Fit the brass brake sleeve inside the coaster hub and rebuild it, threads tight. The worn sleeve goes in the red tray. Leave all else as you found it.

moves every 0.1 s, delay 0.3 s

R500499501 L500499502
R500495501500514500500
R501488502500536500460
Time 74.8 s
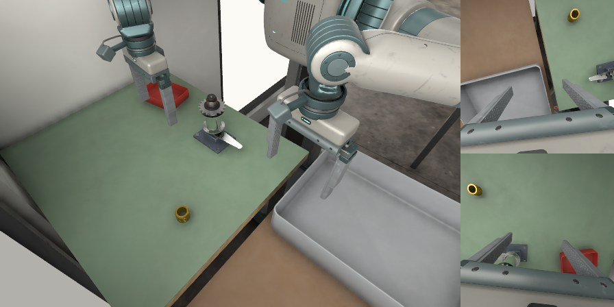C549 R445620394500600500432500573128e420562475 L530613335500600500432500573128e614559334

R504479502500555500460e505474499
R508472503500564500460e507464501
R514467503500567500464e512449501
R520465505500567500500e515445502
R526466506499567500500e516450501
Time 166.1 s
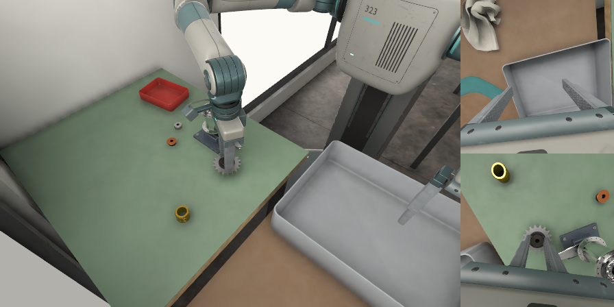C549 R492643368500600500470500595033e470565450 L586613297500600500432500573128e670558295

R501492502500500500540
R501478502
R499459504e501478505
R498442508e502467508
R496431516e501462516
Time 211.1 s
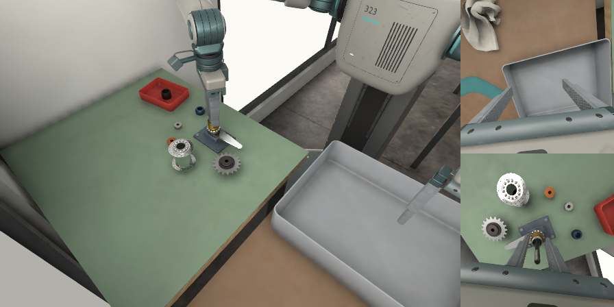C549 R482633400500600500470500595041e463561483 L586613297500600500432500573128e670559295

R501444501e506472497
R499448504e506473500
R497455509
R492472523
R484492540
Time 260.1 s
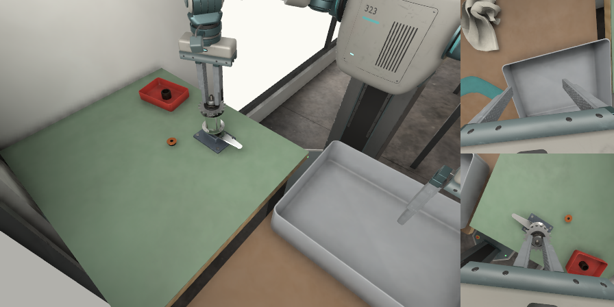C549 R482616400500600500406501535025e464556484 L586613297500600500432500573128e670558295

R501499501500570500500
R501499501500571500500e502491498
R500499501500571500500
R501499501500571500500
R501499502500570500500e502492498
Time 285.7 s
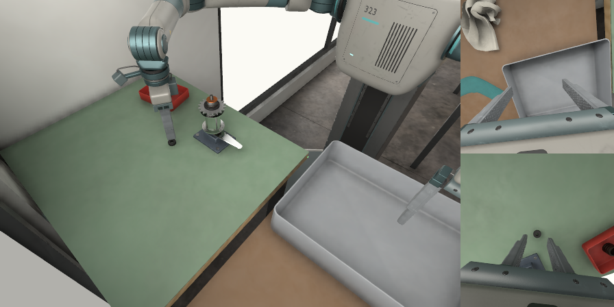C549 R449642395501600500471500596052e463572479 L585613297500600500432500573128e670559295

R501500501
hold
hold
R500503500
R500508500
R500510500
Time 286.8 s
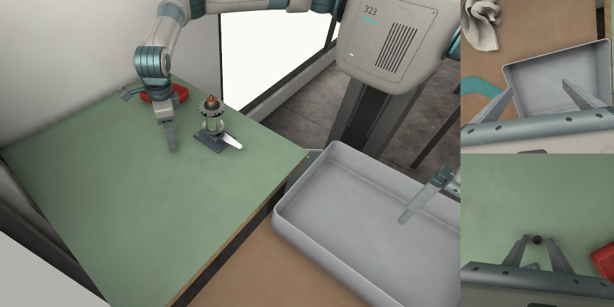C549 R449651394500600500470500595052e463578479 L586613297500600500432500573128e670559295

R500500501500500500460
R501500501500500500460
R501499501500500500476
hold
hold
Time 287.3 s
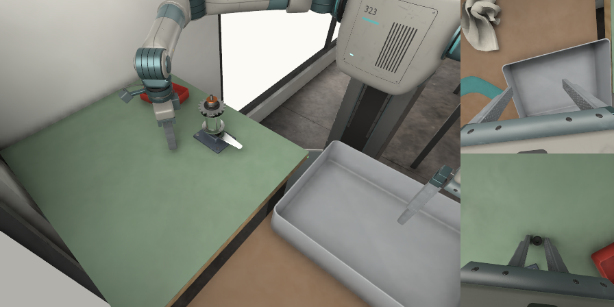C549 R449652394500600500470500595024e463578479 L586613297500600500432500573128e670559295

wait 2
R501486501500496500500
R501471501500491500500
R504451501500482500500
R508438502500475500500
R515430503500468500500e501466499
R522429505500464500500e502466500
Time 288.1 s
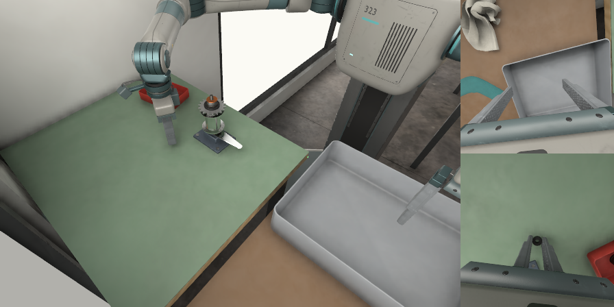C549 R449648394500600500466500594024e463577479 L585613297500600500432500573128e670559295

R531432506500461500500e503466501
R539437507500461500500
R549445508500463500500
R555455510501467499500
R555474510501474499500
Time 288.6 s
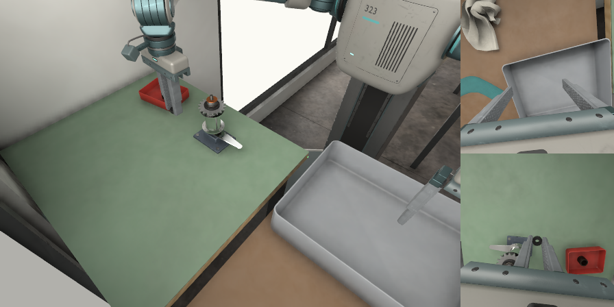C549 R456621396500600499428500569024e463563481 L586613297500600500432500573128e670558295

R549492509501482499500
R534510506500490499500
R519519504
R507516502
hold
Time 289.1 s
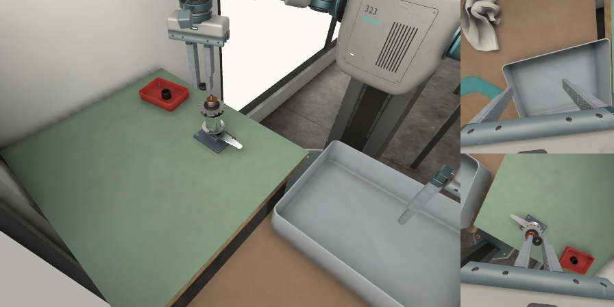C549 R479604400499600500404499528024e464555482 L586613297500600500432500573128e670559295

R501502501
hold
hold
R500503501
R500506501
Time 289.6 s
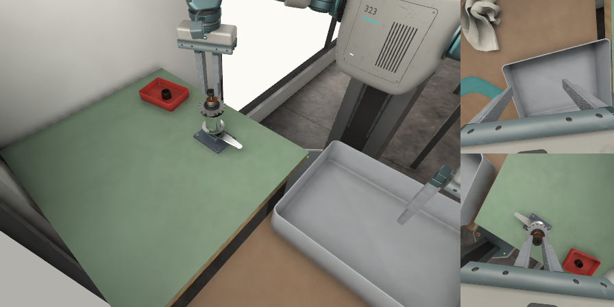C549 R482609400500600499403501526024e464558482 L585613297500600500432500573128e670559295

R500509501
R501508501
R501506501e500500499
hold
hold
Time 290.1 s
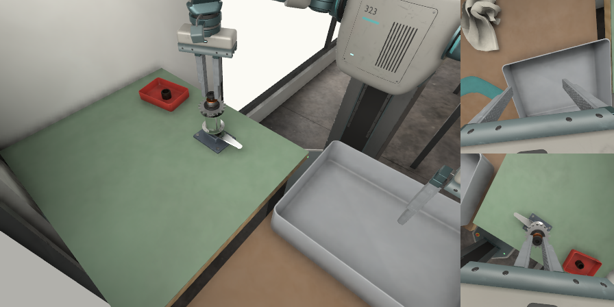C549 R482612400500600499403500526024e464559482 L586613297500600500432500573128e670559295

hold
R501501501500523500500e502488501
R501501501500547500500
R501501501500565500500e503483502
R501501501500569500500
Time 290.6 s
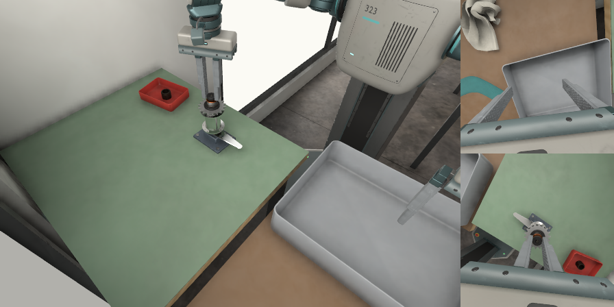C549 R482612400500600500404500527024e464559482 L586613297500600500432500573128e670558295

R501501501500570500500
R501501501500571500500e502491499
R501500501500571500500
R501500501500571500500
R501500501500571500500
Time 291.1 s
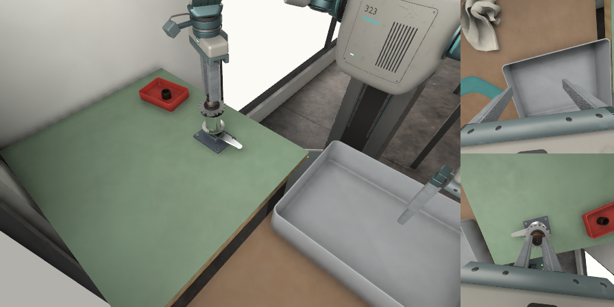C549 R482613400500600500464500593024e465553483 L586613297500600500432500573128e670559295

R501500501500571500500e502491498
R501500501500570500500
R501500501500570500500
R501500501500570500500e503490498
R501500501500571500500
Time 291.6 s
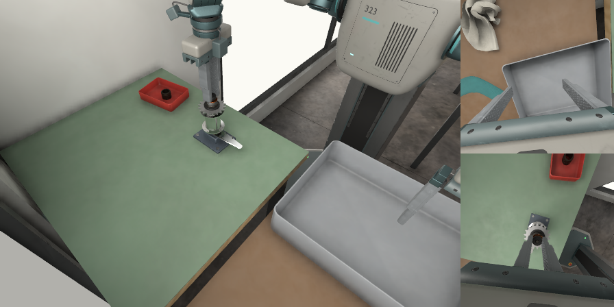C549 R482613400499600500564500577024e466549484 L586613297500600500432500573128e670559295

R501500501500571500500
R501500501500571500500e503490498
R501500501500571500500
R501500501500571500500e504487498
R501500501500573500500
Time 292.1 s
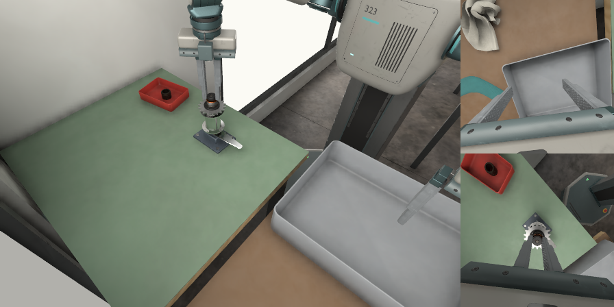C549 R482613400500600501600500493024e467544484 L586613297500600500432500573128e670559295

R501500501500574500500
R501500501500574500500e504489499
R501500501500574500500
R501500501500574500500e506485498
R501500501500574500500
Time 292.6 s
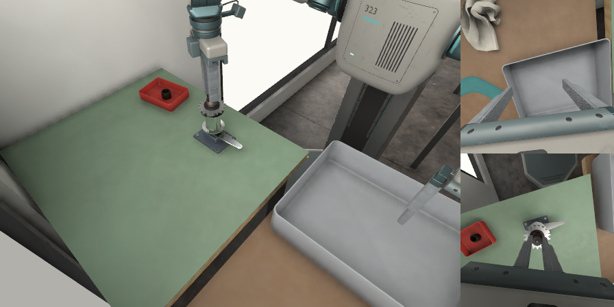C549 R482613400500600500531500405024e468539484 L586613297500600500432500573128e670558295

R501500501500566500500
R501500501500544500500
R501500501500522500500
hold
hold
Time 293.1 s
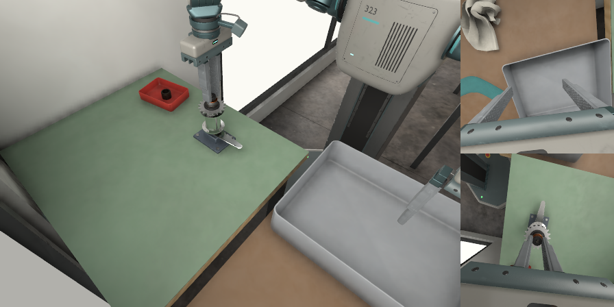C549 R482613400500600500433500426024e471533484 L586613297500600500432500573128e670559295

hold
R501500501500499500510
hold
hold
hold
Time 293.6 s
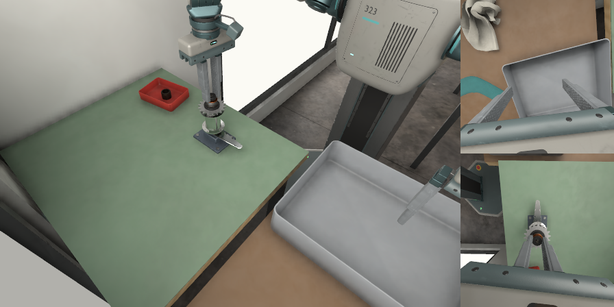C549 R482613400500600500424500435024e471532484 L586613297500600500432500573128e670559295

R500498502500493500500
R500498502500471500500
R500499501500448500500e496510499
R500500501500433500500
R500500501500428500500
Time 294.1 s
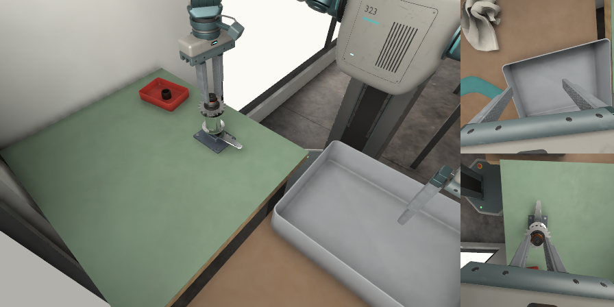C549 R482613400501600500428501431034e471532484 L586613297500600500432500573128e670559295

R500499501499427500500e494515500
R501499501500426500500
R501499501500426500500
R501500501500426500500e496512497
R500499501500427500500
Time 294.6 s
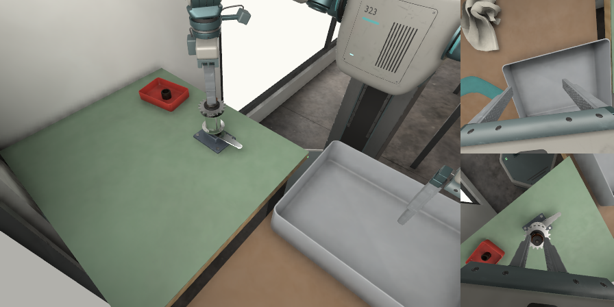C549 R482613400500600500518500402034e469538484 L586613297500600500432500573128e670559295

R500499502500427500500
R500499502500426500500
R500500501500427499500e496513499
R500500501500428499500
R500499501500429500500
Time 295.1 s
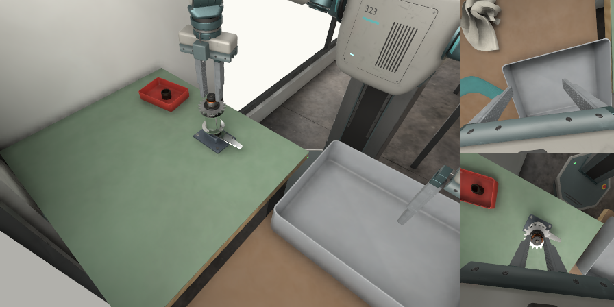C549 R482613400499600501596501471034e467543484 L586613297500600500432500573128e670559295

R501499501500429500500e497511498
R501499501500430500500
R501499501500430500500
R500499501500430500500e498509498
R500500501500430500500
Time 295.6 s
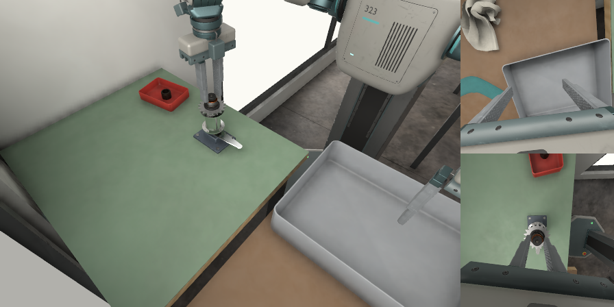C549 R482613400499600500571500571034e466548484 L586613297500600500432500573128e670558295

R500499501500430500500
R501499501500430500500e498509498
R501499501500430500500
R501499501500430500500
R501500501500430500500e499508496
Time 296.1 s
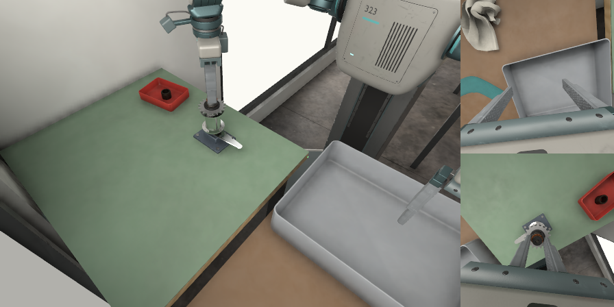C549 R482613400500600500485500599034e465552483 L586613297500600500432500573128e670559295

R500500501500444500500
R500499501500464500466
R501499501500484500500
R501499501
hold
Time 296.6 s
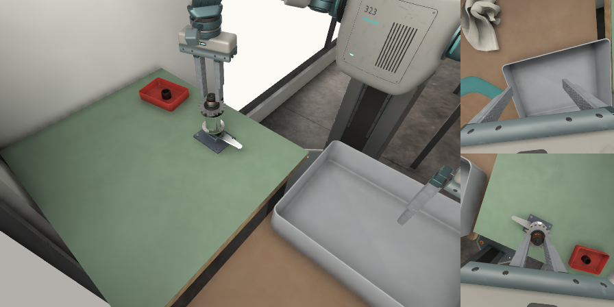C549 R482613400500600500406500534034e464555483 L586613297500600500432500573128e670559295

hold
R501499501500515500500
R501499501500537500500
R501499501500557500500e501493499
R501499501500567500500
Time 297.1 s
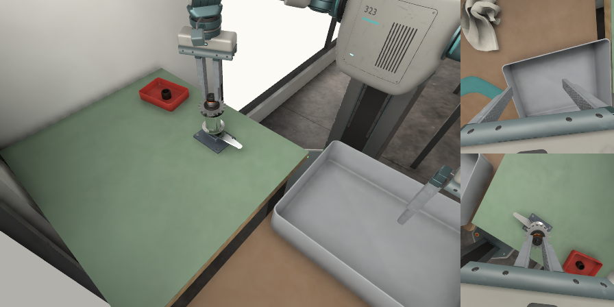C549 R482613400500600500404500526024e464556483 L586613297500600500432500573128e670559295

R501499501500570500500
R501499501500571500500e502491499
R501499501500571500500
R501499501500570500500
R501499501500570500500
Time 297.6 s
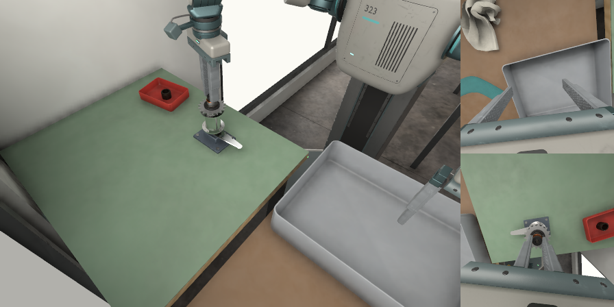C549 R482613400500600500448500585024e465553483 L586613297500600500432500573128e670558295

R501499501500570500500e502491499
R501499501500571500500
R501499501500571500500
R501499501500571500500e503490498
R501499501500570500500
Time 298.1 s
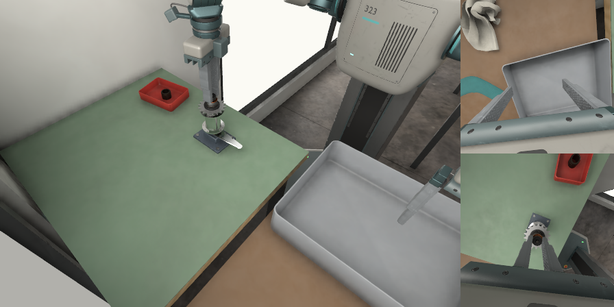C549 R482613400500600500557500582024e465550484 L586613297500600500432500573128e670558295

R501499501500570500500
R501499501500570500500e503489498
R501499501500571500500
R501499501500572500500
R501499501500573500500e504488499
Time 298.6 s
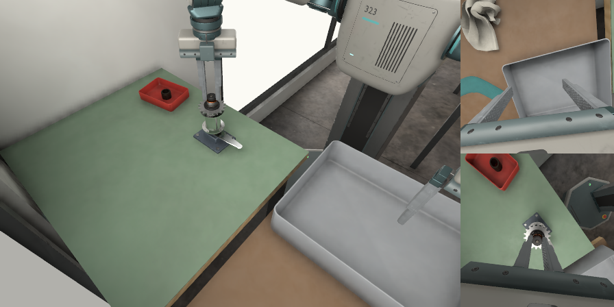C549 R482613400500600500600500502024e467545484 L586613297500600500432500573128e670559295

R501499501500573500500
R501499501500574500500
R501499501500574500500e504488500
R501499501499574500500
R501499501500574500500
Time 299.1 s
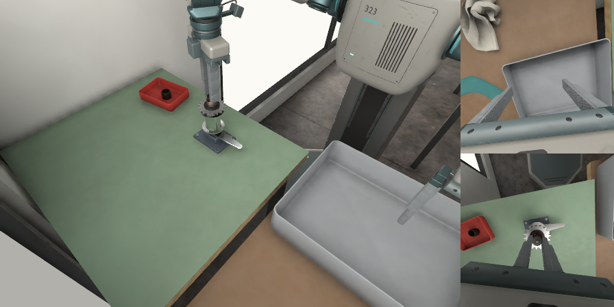C549 R482613400500600501540501408024e468540484 L586613297500600500432500573128e670559295

R501499501500572500500e506485498
R501499501500554500500
R501499501500530500500
R501499501500511500500
hold
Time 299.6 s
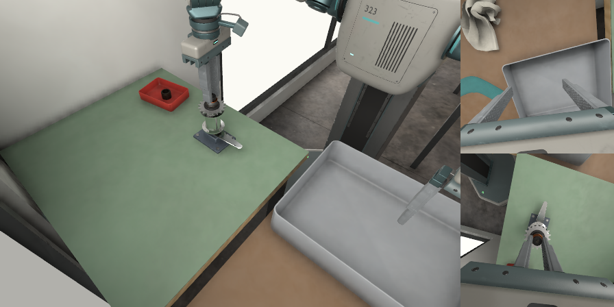C549 R482613400501600500437501422024e470534484 L586613297500600500432500573128e670558295

hold
R501499501500500500510
hold
R500499501500498500500
R500499501500480500500
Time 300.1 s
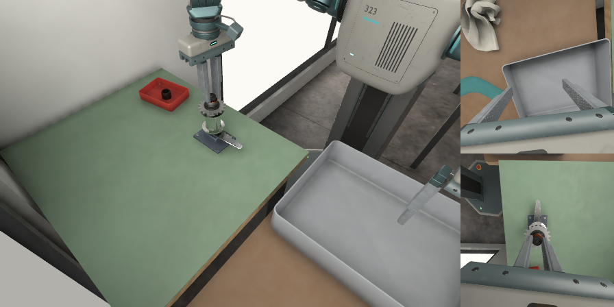C549 R482613400501600500425500434025e471532484 L586613297500600500432500573128e670558295

R500499502500456500500
R500500502500437500500
R500500502499429500500e494515499
R500500501499427500500
R501499501500427500500
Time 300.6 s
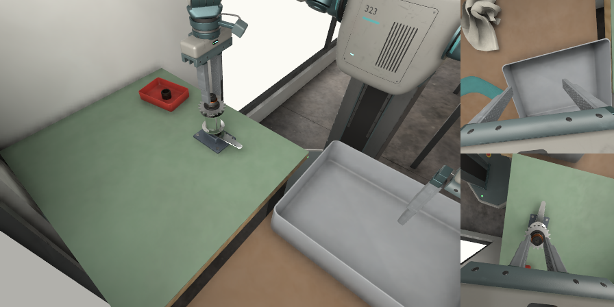C549 R482613400501600500448501415034e471533484 L586613297500600500432500573128e670558295

R501499501500427500500
R500499501500426500500e496513497
R500499501500426500500
R500499501500426500500
R501499501500427500500e496513498
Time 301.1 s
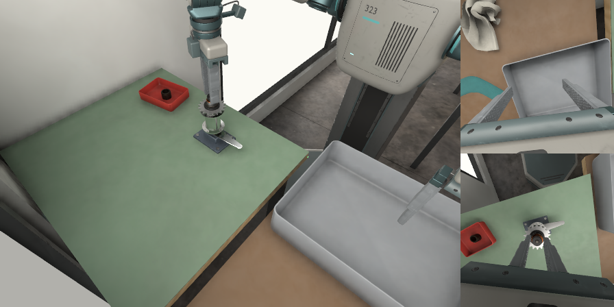C549 R482613400500600501551501414034e468540484 L586613297500600500432500573128e670558295

R501500501500427500500
R500500501500428500500e497510499
R500500501500428500500
R500499501500429500500
R501499501500430500500e498509497
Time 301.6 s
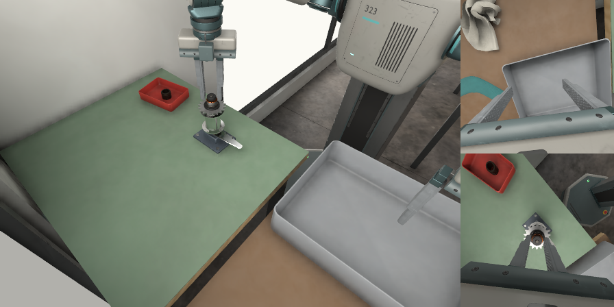C549 R482613400499600501600501506034e467545484 L586613297500600500432500573128e670558295

R501499501500430499500
R501499501500430500500
R500499501500430500500
R500500501500430500500e498509498
R500499501500430500500
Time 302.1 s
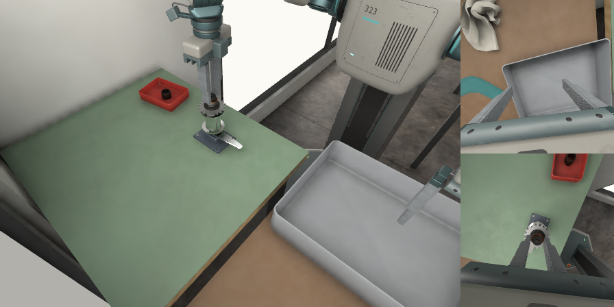C549 R482613400500600500544500590034e465549484 L586613297500600500432500573128e670558295

R501500502500430500500
R501499501500430500500
R501499501500430500500e499507496
R500499501500437500500
R500499501500456500500
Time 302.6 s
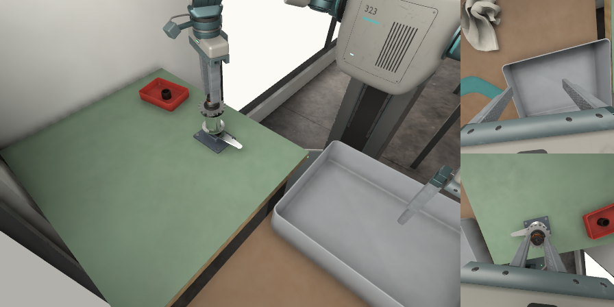C549 R482613400500600499444500583034e465553483 L586613297500600500432500573128e670558295

R501499501500476500466
hold
hold
hold
R501500501500507500500
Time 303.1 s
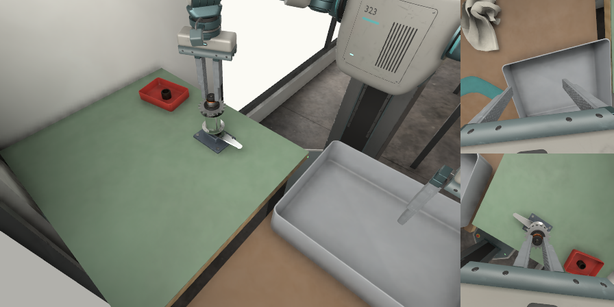C549 R482613400501600500404501528025e464556483 L586613297500600500432500573128e670559295

R501500501500528500500
R501500501500550501500
R501500501500565501500e501493500
R501500501500569500500
R501500501500570500500e502490500
